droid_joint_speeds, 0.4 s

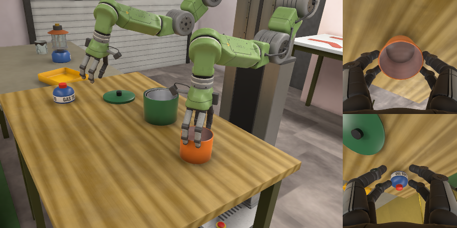R joints 7 -14 52 68 130 113 100, 522 -304 125, 19 -25 -95, 82 57 2, 44, tips 19 -34 146, 18 27 146, -18 26 146, -18 -26 146. L joints 0 -19 45 77 46 -129 74, 439 199 77, 0 0 -100, -88 -47 0, 84, tips 19 52 147, 18 -48 147, -18 -48 147, -18 51 147. Torso joints 805. Camera 970 698 490, -59 -68 -44, -77 64 4

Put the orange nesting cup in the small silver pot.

[0.32, 0.53, -0.34, -0.35, 0.20, -0.56, -0.11, 0.63, 0.000, 0.000, 0.000, 0.000, 0.000, 0.000, 0.000, 0.000, -0.002, 0.000, -0.001, 0.000, 0.00, 0.00, 0.00, 0.00, 0.00, 0.00, 0.00, 0.45, 0.000, 0.000, 0.000, 0.000, 0.000, 0.000, 0.000, 0.000, 0.000, 0.000, 0.000, 0.000, 0.001]
